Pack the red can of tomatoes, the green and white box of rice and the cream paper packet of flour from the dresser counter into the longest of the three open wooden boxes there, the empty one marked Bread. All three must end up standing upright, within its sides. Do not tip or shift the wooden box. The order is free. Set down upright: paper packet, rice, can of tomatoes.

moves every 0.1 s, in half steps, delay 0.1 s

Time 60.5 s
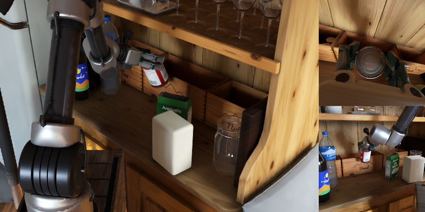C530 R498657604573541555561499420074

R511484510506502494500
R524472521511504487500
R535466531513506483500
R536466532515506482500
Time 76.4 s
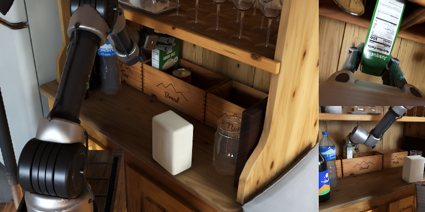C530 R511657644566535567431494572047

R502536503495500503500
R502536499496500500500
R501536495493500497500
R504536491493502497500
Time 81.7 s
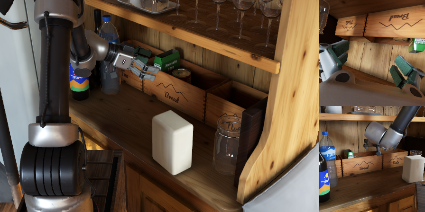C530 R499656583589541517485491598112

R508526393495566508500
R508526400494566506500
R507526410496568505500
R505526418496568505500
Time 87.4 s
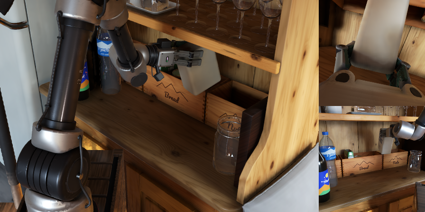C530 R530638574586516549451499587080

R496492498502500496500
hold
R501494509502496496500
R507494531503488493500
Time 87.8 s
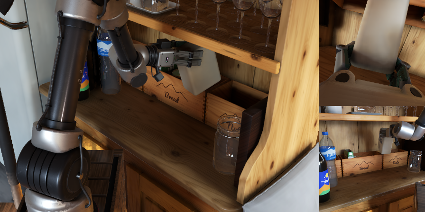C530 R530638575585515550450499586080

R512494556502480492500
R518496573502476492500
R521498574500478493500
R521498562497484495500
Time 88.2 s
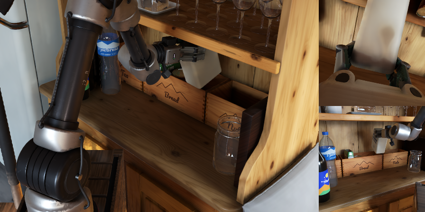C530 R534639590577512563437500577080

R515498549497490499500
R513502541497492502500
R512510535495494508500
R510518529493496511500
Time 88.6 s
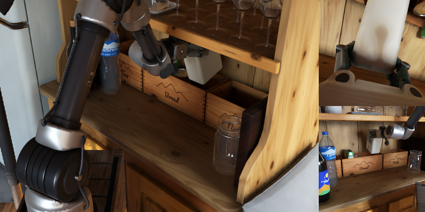C530 R538642600572518567432501573080

R509522523494496513500
R508522516496498512500
R504520511496500509500
R503516510496500509500
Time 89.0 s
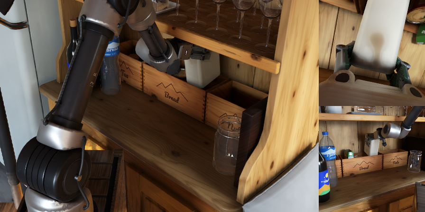C530 R540647604569528567431498572080

R505518509496500509500
R505516509498500508500
R503518510497500507500
R502516508497500507500
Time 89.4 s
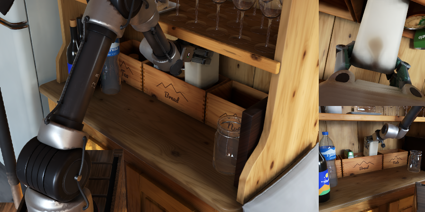C530 R541653607566535566431495572080

R502516508495500508500
R504516507495498508500
R503516510497498507500
R501520509497500507500
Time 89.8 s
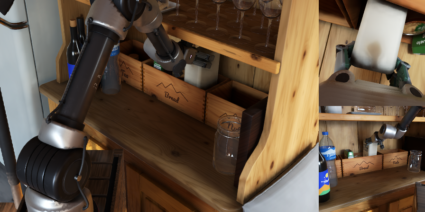C530 R543658609563543564431494572080

R497518507496500505500
R493518504497500499500
R494518501497500495500
R494522501496500493500
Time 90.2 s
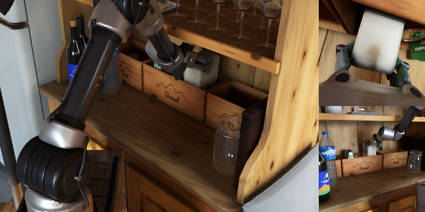C530 R543665611563547562431496572080

R495520499497500495500
R495520496496500498500
R497520495496500498500
R497518495
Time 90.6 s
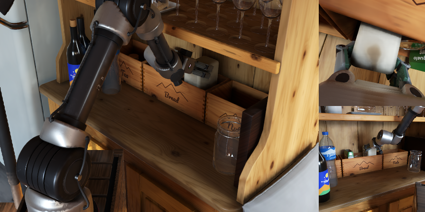C530 R543670611564547561431500572080

R496518498500500500500
R496514498
R498506497
R498500497
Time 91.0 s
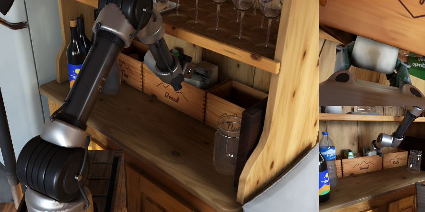C530 R543675611564548561431500572080

hold
hold
R496492498502500499500
hold
R499492498500500500500
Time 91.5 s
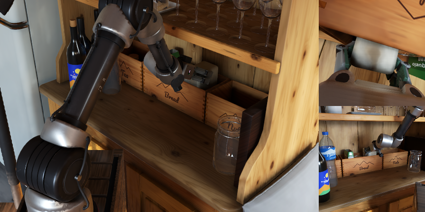C530 R542675611564547561431500572080

hold
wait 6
R499496498500500500510
hold
hold
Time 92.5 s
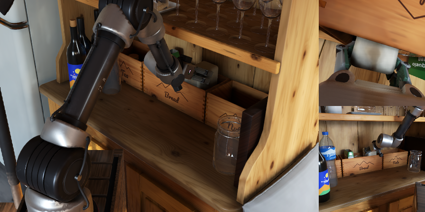C530 R543675611564547561431500572080

hold
hold
hold
R495496496
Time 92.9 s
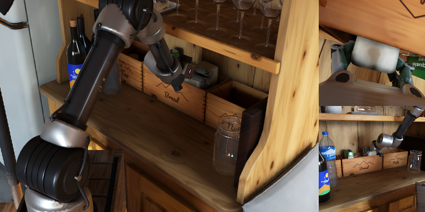C530 R543675611564547561431500572090

R488494491498500501500
R483490487497500499500
R482486485
R483482482
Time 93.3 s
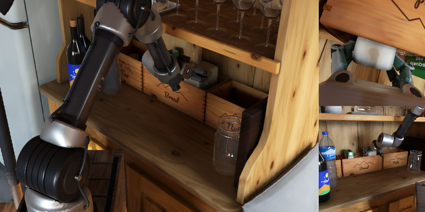C530 R540674609564548561431501572090

R483482482
R483482482
R483484482500502500500
R483482482
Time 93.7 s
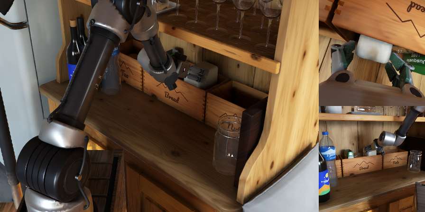C530 R537671606564548561431501572090

R480482482501502502500
R480484482
R480484482
R474480476500500500522
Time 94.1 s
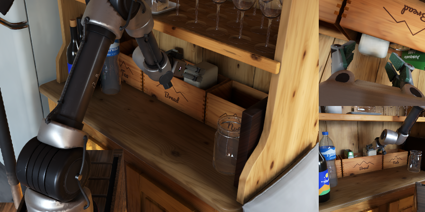C530 R533668602564548560432500573090

R461474465
R448468452498500501500
R436468440498498501500
R430470434
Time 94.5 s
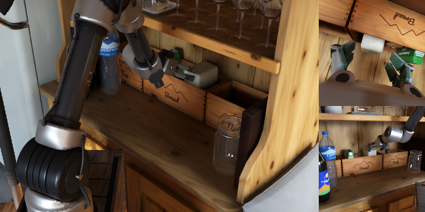C530 R524663594564548560432500573096

R435474439
R447482450
R461488463499500498500
R472492473
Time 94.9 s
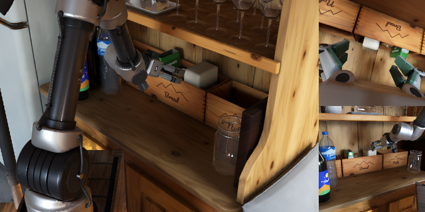C530 R512659582563548561431500572112

R482494481
R487494489
hold
hold
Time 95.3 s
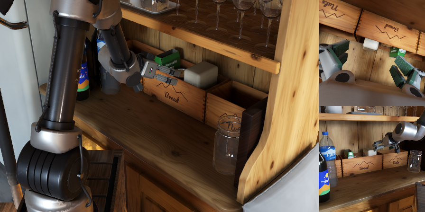C530 R508658579563548560431500572112

hold
R499496498502500499500
hold
hold
hold
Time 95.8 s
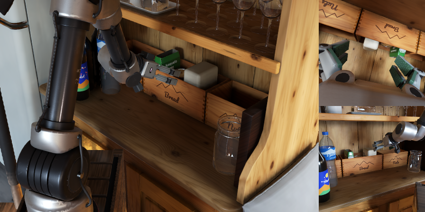C530 R509658579564548561431500572112

hold
hold
hold
hold
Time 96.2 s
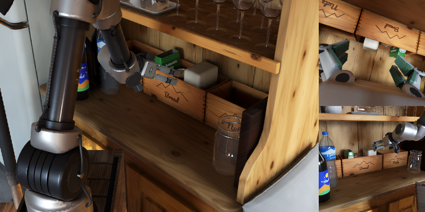C530 R509658579564548561431500572112

hold
hold
hold
hold
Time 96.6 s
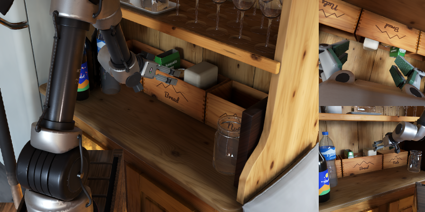C530 R509658579564548561431500572112

done
